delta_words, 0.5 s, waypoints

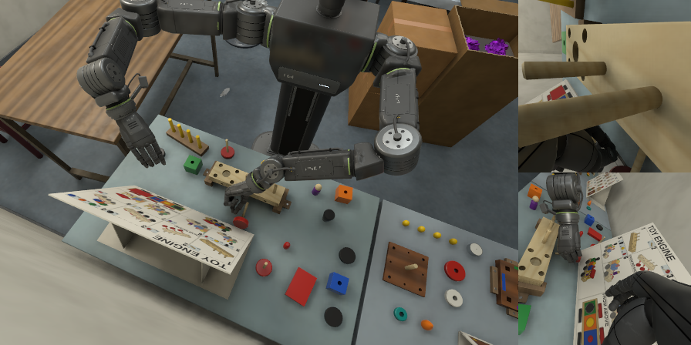R -246 604 372, 0 100 0, 61 0 -79, 78, tips 13 -10 103, 16 89 104, 3 72 103, -11 78 103, -23 83 88. L -30 767 262, -16 73 -66, 90 -17 -41, 0, tips 13 -36 104, 15 -43 105, 5 -37 61, -9 -34 54, -18 -33 49. Base. Camera 801, 5 89 46, 100 -6 0

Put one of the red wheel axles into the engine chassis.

R right 0 close 18t500500500i498500500m502464460r502455456l505449465 L away 1 tipnear 1t501484492i503516492m500500494r500500497l500500496
